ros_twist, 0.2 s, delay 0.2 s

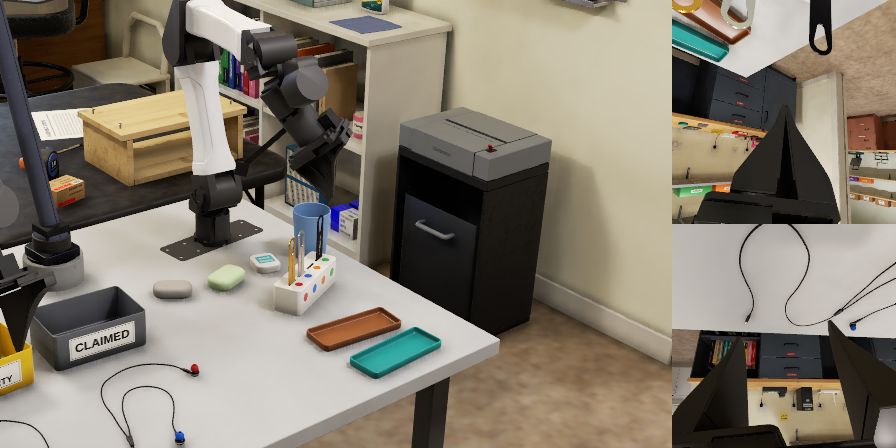R 326 -296 919, 52 2 -85, -20 98 -10, 75. L 337 309 981, 52 37 -77, -50 86 7, 0. Camera 1494 -913 1694, -62 67 -42, 72 69 4

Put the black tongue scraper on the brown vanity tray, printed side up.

right_twist: {linear: {x: 0.000, y: 0.000, z: 0.000}, angular: {x: 0.00, y: 0.00, z: 0.00}}
right_gripper: {position: 0.075}
left_twist: {linear: {x: -0.116, y: 0.008, z: -0.056}, angular: {x: -0.18, y: 0.00, z: -0.35}}
left_gripper: {position: 0.032}
